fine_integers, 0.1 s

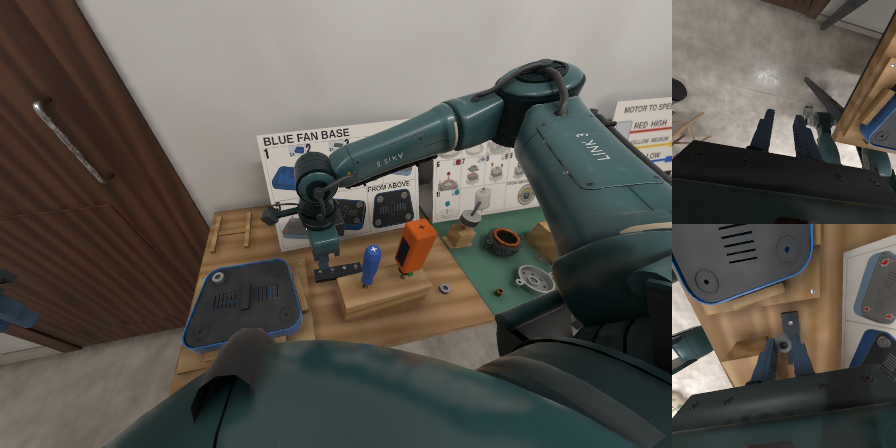R 387 -93 95, 0 0 -100, 100 -5 0, 20. L 399 402 145, 0 1 -100, -12 -99 -1, 27. Base. Head -19 46. Camera 105 -27 499, 66 -23 -72, -33 -94 0
38705,-9301,9548,22797,21588,-15,2046,39852,40242,14504,-31278,1953,57,2723,0,0,0,-3376,7991

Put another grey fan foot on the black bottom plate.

37667,-4398,11060,22813,21608,15,1244,39834,40236,14452,-31286,1954,53,2723,-25,-8,0,-3356,7983
